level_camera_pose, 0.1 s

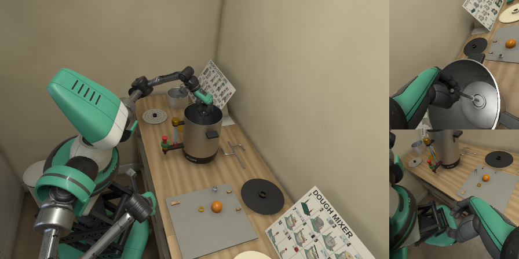R -171 800 541, -64 71 30, 70 38 60, 29, tips 15 25 124, 24 69 125, 6 69 125, -10 40 66, -21 39 60. L 91 773 1053, 0 100 0, -95 0 31, 0, tips 15 -38 123, 23 -53 125, 6 -54 125, -10 -43 56, -22 -42 51. Base. Camera 1034, 4 64 77, 100 -6 0
R457700385436571530570538560029t500500500i500500500m500500500r500500500l500500500 L523693513500600500405500531000t500500500i500500500m500500500r500500500l500500500 B500500500

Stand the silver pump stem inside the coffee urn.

R457700385436571530570538560030t500499500i500501500 Lt501491497i499506498m500505498
